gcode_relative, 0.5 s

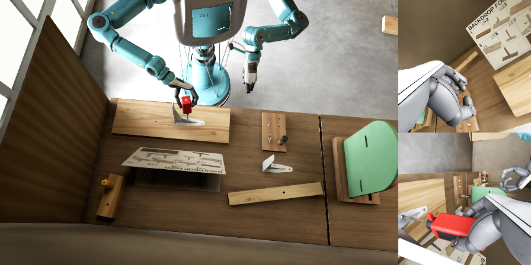R 537 -224 210, 70 -4 -72, 7 100 2, 36, tips 14 20 124, 20 70 125, 4 71 125. L 549 39 284, 2 -3 -100, -99 12 -3, 5, tips 18 -32 106, 18 -62 108, 6 -43 74. Base. Camera 1054 -300 1294, -32 9 -94, 24 97 1

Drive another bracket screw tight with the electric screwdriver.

T1 G91 G1 X-0.3 Y-0.7 Z-0.5 A0.0 B0.0 C0.0 S21.0
T1 M100 (thumb) 2.1 0.3 -0.4
T2 G91 G1 X0.0 Y0.0 Z0.0 A0.0 B0.0 C0.0 S5.7
